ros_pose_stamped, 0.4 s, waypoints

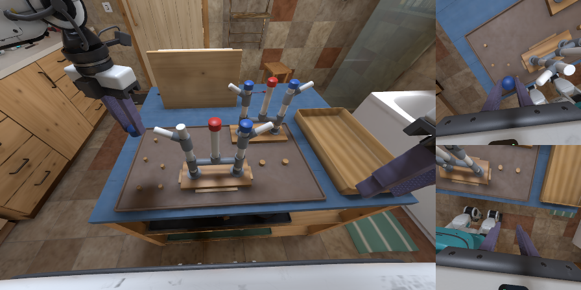R 241 -288 304, 0 0 -100, 2 -100 0, 45. L 458 227 255, 0 0 -100, -32 -95 0, 34. Base. Head -2 50. Camera 147 -2 542, 64 -2 -77, -3 -100 0
right_pose: {position: {x: 0.2414, y: -0.2876, z: 0.3037}, orientation: {x: 1.000, y: 0.010, z: -0.001, w: 0.000}}
right_gripper: {position: 0.0448}
left_pose: {position: {x: 0.4583, y: 0.2273, z: 0.2547}, orientation: {x: 0.987, y: -0.161, z: 0.001, w: 0.001}}
left_gripper: {position: 0.0339}
base: {forward: 0.0000, left: 0.0000, turn_left: 0.000}
head: {pan: -0.033, tilt: 0.872}

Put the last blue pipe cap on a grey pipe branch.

right_pose: {position: {x: 0.2416, y: -0.2875, z: 0.3037}, orientation: {x: 1.000, y: 0.010, z: -0.001, w: 0.000}}
left_pose: {position: {x: 0.4443, y: 0.1386, z: 0.3267}, orientation: {x: 0.987, y: -0.161, z: 0.001, w: 0.001}}
left_gripper: {position: 0.0239}
